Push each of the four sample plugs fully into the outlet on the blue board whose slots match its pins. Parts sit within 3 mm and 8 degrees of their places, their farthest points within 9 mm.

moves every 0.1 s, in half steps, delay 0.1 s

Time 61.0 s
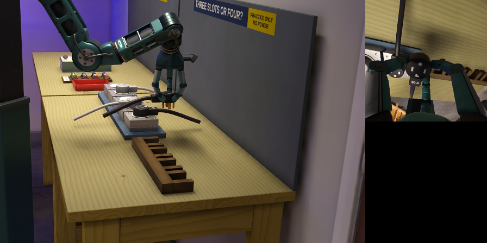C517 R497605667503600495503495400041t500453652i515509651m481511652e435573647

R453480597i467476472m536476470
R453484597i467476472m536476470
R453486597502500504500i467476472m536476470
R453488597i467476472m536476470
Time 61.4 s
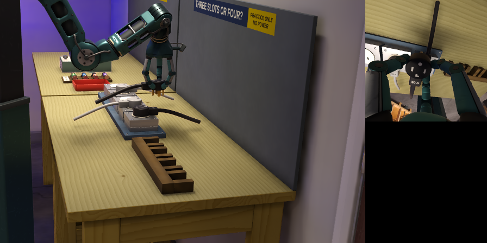C517 R485600691502600496503496400041t500453652i515509651m481511652e431574655

R453490597i467476472m536476470
R451492597i467476472m536475470
R451492597500498502500i467476472m536475470
R451494597i467476472m535475470
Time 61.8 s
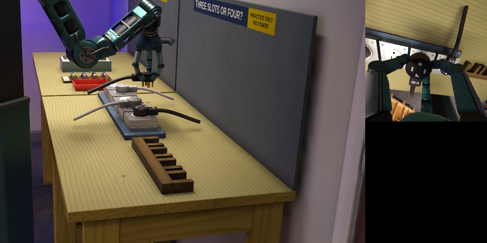C517 R476599710501600496503496400041t500453652i515509651m481511652e428573664

R451496597i467476472m535475470
R451498597i467476472m535475470
R451500597i467476472m535475470
R451504597i468476472m535475470
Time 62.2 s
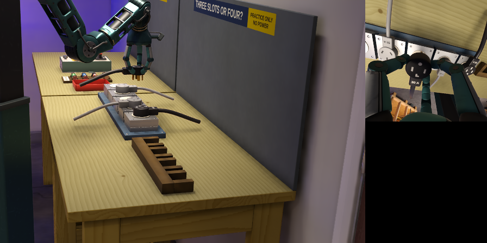C517 R465599731500600495504495400041t500453652i515509651m481511652e426570675

R450508598i468476472m535475470
R451514595i468476472m535475470
R451520593502498502500i468476473m535475471
R453528591i468476473m535475471
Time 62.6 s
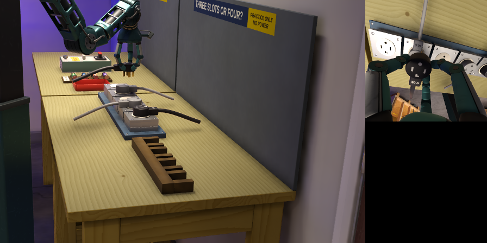C517 R454601753500600495504495400041t500453652i516509651m481511652e422565686

R455536589i468476473m535475471
R460538578i468476473m535475471
R468534560i468475473m535475471
R482524536i468475473m535475471
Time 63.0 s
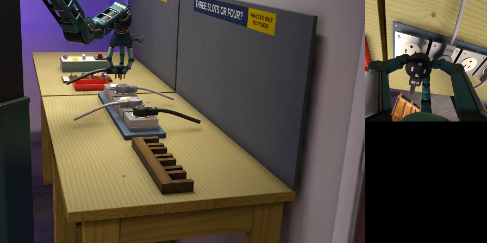C517 R445609771500600495505495400041t500453652i516509651m481511652e419558697

R493510515i468475473m535475471
Ri468475473m535475471
R502498498500500502500i468475473m534475471
Ri468475473m534475471
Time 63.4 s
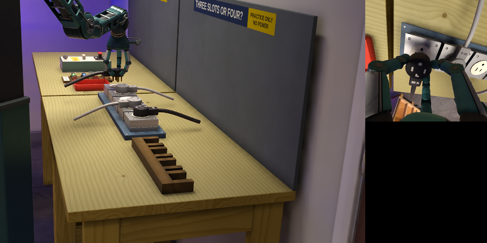C517 R443612775500600496505496400041t500453652i516509651m481511652e419557698

Ri469475473m534475471
Ri469475473m534475471
R500506500i469475473m534475471
R500518502i469475474m534475471
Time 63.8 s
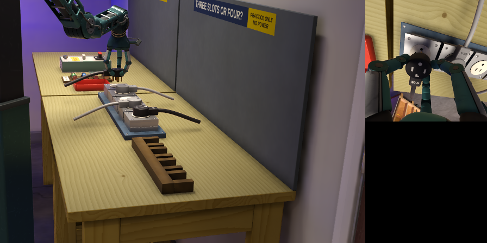C517 R443612775499600495505496400041t500453652i516509651m481511652e419557698

R500522502i469475474m534475471
R500516502i469475474m534475471
R500512500t500538486i469475474m534475472
R500512500i469475474m534475472
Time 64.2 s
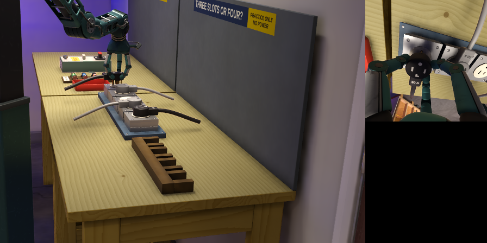C517 R443616775499600495505495400041t500453652i516509651m481511652e419556699

R500510498i469475474m534475472
Ri469475474m534475471
Ri469475474m534475472
Ri469475474m534475472
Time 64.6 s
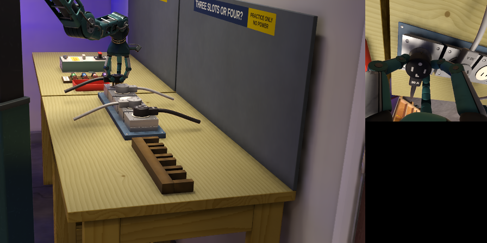C517 R443618775499600495505495400041t500453652i516509651m481511652e419556699

Ri469475474m534475472
R500502500i470475474m533475472
R500510500i470475474m533475472
R500518500i470475475m533475472
R500522500i470475475m533475472
R500526500i470475475m533475472
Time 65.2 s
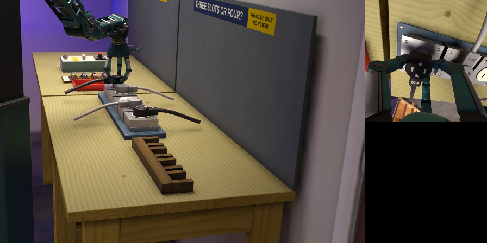C517 R443621775499600496505496400041t500453652i516509651m481511652e420556699

R500530500500500500500i470475475m533475472
R500528500i470475475m533475472
R500522500i470475475m533475473
R500514500t500537487i463479469m538478469
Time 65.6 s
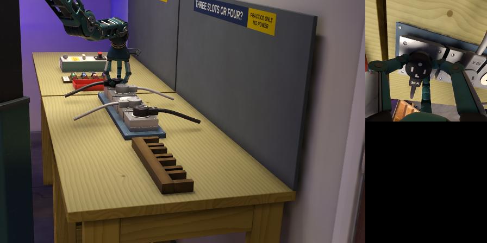C517 R443623775500600497505497400041t500453652i515509651m481511652e420555699

R500502500
R500496500
R500494500
hold
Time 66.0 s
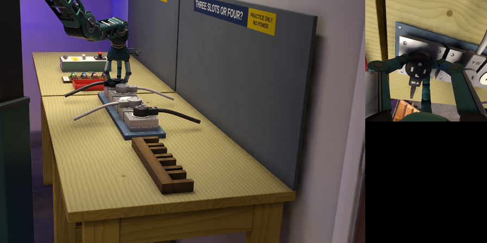C517 R443622775499600495505495400041t500453652i515509651m481511652e419556699

hold
R500498502t500520496i479488488m522488488
Rt500501500i499500500m501500500
Rt500499500i501500500m499500500
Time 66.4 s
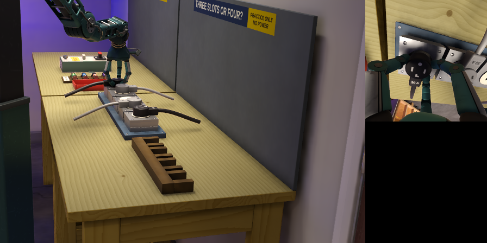C517 R443622775500600496505496400042t500452652i516509651m481511652e419556699

Rt500499500m499500500
Rt500499499i501500499m499500499
R500498500t500498499i501501499m499501499
R500490500t500492500i512507500m489506499
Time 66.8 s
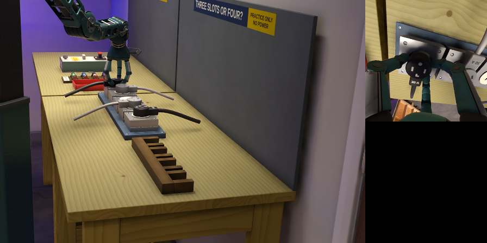C517 R443622775499600496505496400047t500450652i518510652m478513653e419556699

R500480500t500487501i525514500m477513499
R500468498t500484501i529517501m471517499
R498458498m480511500
R500450500t500495500m491505500
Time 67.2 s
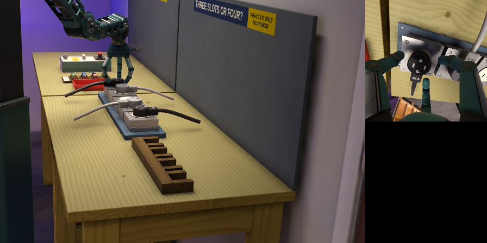C517 R443616775499600496505496400094t500435653i542524652m455526652e419556698

R500446500t500501500
R500444500t500503500
R500442500t500504500
R500442500t500504500
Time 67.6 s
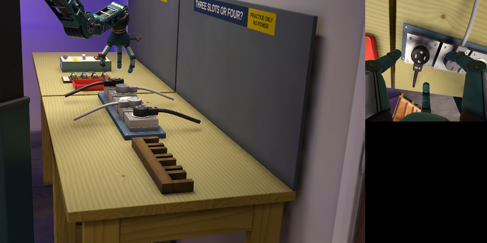C517 R443605775499600496505496400103t500434653i549528652m450529652e420556699

R500448500t500504500
R500468498t500504500
Rt500505500
Rt500504500
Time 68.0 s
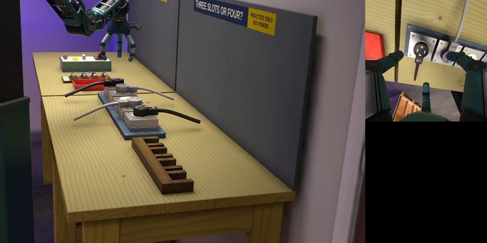C517 R443595775499600496505496400100t500439653i549528652m450529652e420554700

hold
hold
hold
hold
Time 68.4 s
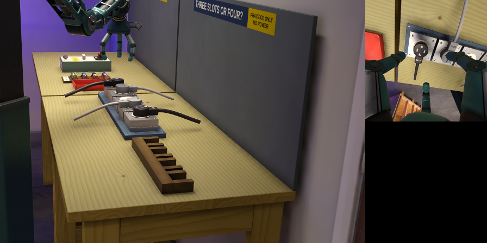C517 R443596775499600496505496400097t500443653i549528652m450529652e420554700

hold
hold
hold
hold
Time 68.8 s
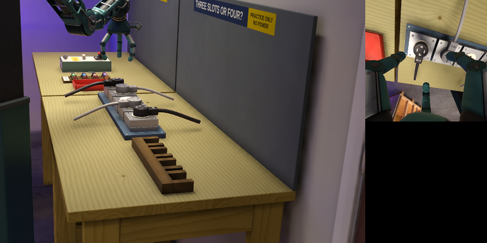C517 R443596775499600496505496400097t500443653i549528652m450529652e420554700

done
